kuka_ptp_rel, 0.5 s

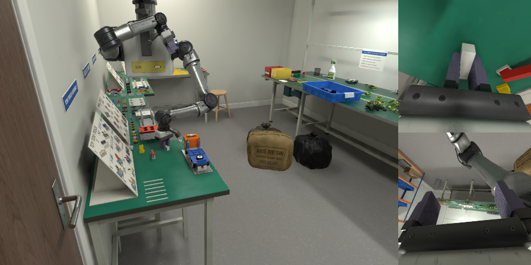R joints 103 -10 -64 122 89 -92 32, 207 166 532, 16 43 -89, -95 -16 -25, 94. L joints 31 26 -62 97 39 -90 -77, 425 106 23, 0 -1 -100, 71 -70 1, 17. Torso joints 452. Base. Camera 1739 260 674, -92 3 -40, 4 100 -1

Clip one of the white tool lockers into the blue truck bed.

R: PTP_REL {A1 -0.08, A2 0.03, A3 -0.11, A4 0.11, A5 -0.09, A6 0.04, A7 0.04}
L: PTP_REL {A1 4.62, A2 2.04, A3 4.18, A4 8.95, A5 6.11, A6 -10.57, A7 0.07}
L: GRIP(0.0)
SET_torso({t1 0.9})
